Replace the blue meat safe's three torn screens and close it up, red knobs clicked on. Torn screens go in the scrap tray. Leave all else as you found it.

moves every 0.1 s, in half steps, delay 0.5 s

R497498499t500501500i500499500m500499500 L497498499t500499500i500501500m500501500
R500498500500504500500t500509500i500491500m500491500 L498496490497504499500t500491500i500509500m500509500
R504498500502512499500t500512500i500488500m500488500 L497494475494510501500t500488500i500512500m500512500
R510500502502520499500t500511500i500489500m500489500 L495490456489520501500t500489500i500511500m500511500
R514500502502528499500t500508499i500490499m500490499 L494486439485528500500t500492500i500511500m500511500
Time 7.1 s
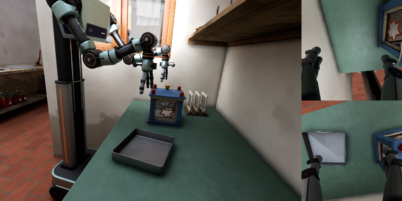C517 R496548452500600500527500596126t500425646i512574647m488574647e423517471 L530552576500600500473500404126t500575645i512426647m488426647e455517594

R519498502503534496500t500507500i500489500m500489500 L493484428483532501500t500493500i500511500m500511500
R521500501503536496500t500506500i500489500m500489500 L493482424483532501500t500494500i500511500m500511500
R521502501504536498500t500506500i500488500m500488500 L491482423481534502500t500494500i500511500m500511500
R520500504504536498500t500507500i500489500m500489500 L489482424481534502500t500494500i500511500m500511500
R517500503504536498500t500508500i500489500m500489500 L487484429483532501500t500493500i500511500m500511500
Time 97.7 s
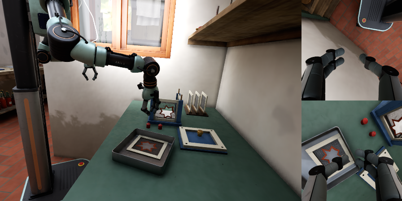C517 R504572437509595529568473568007t500488642i512513644m488512645e424502397 L377563579501600503416502445032t500525645i512476647m488476647e305523549

R499462601494532506500
R501468601494534505500
R501478601495536503500
R503488597495536503500
R504500594493536502500
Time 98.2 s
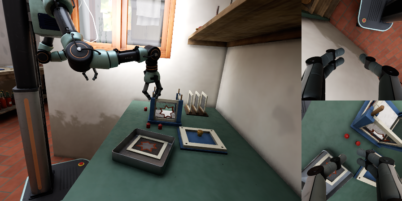C517 R506560464510597520586481548022t500480645i512519647m488519646e429514418 L377563579501600503416502445032t500525645i512476647m488476647e305523549

R504510587490534499500
R505526583489534494500
R506538573490530493500
R504540547492518493500
R501534523495510494500
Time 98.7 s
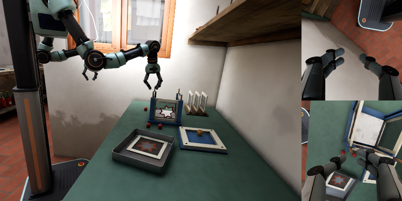C517 R507553491511599512597487519022t500480645i512519647m488519646e432518451 L377563580501600503416502445032t500525645i512476647m488476647e305523549

R500518506
R498506499
hold
hold
hold
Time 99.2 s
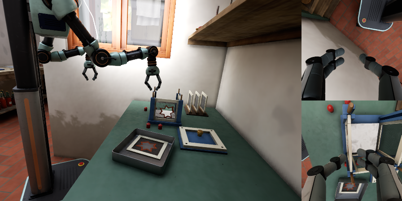C517 R509561511516599499599484493022t500480645i512519647m488519646e430514473 L377563580501600503416502445032t500525645i512476647m488476647e305523549

hold
R499500496
hold
hold
hold
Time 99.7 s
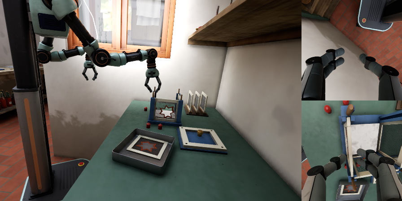C517 R509563512517599499598483491022t500480645i512519647m488519646e430514474 L377563579501600503416502445032t500525645i512476647m488476647e304523549

R499514497t500502499i500497499m500498499
R499530497t500512496i500489497m500490497
R498536499t500504501i500495500m500496500
R498530499499502497500i500496501m500497501
R498516499t500500502i500498501m500499501
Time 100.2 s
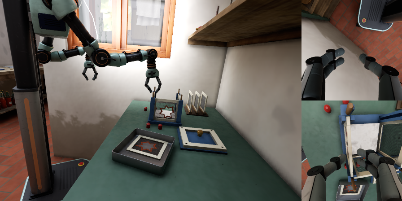C517 R509564512517599499598483491022t500480645i512519647m488519646e430514474 L377563580501600503416502445032t500525645i512476647m488476647e305523549

R498504499500500500500t500504501i500496501m500497501
Rt500505500i500495500m500496500
Rt500505500i500499500m500496500
Rt500501500i500500499m500495500
Rt500511495i500490496m500492497
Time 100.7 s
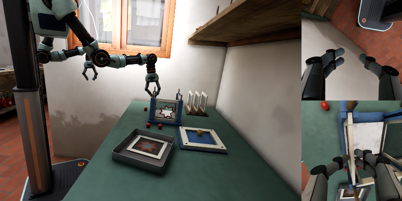C517 R509571511517598498598482491012t500484645i512513647m488514646e429515474 L377563580501600503416502445032t500525645i512476647m488476647e305523549

R498494499t500524486i500478490m500482491
R498478499t500535476i500470484m500473484
R498456499t500534476i500471483m500473484
R496432499i500471483
R499410497
R499398497m500473484
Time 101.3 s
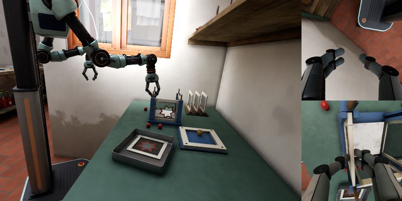C517 R509571511517598498598483491004t500489646i512510647m488510647e429514474 L377563580501600503416502445032t500525645i512476647m488476647e305523549

R498392499
R498386499
R499394497502502501500
R506420487511510499500
R515452473521518498500
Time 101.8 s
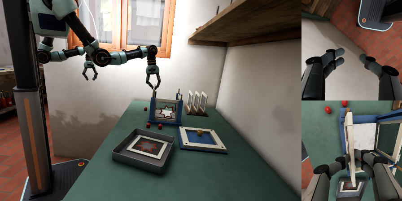C517 R509555511518598498598482491001t500491644i512509646m488509646e430514475 L377563580501600503416502445032t500525645i512476647m488476647e305523549

R515474461529518501500
R509480451532514506500
R499482443530502510500
R488482439528486511500
R478488443522474511500
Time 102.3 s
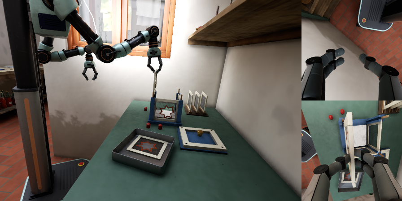C517 R510530510518598503597482485001t500491644i512509646m488509646e436509477 L377563580501600503416502445032t500525645i512476647m488476647e305523549

R475494448514466509500
R475502452508462507500
R479508455505462504500t500533477i500473485m500472483
R482512457503462503500
R485516455502462501500
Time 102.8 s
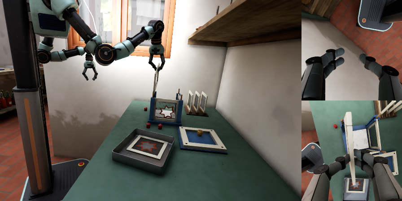C517 R510525497511595528598494481001t500491644i512508646m488509646e443510453 L377563579501600503416502445032t500525645i512476647m488476647e304523549

R487520456501462498500
R489524455501460496500
R493526456502462494500
R495530450501464492500
R498538441501464490500
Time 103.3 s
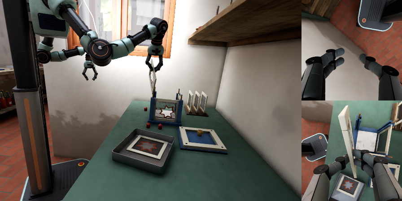C517 R505526486496593537599498515001t500490645i512507645m488510646e444508433 L377563580501600503416502445032t500525645i512476647m488476647e305523549

R504544434500468485500
R512554424498476480500
R517556415497484476500
R518550411496496472500
R518544409500506468500
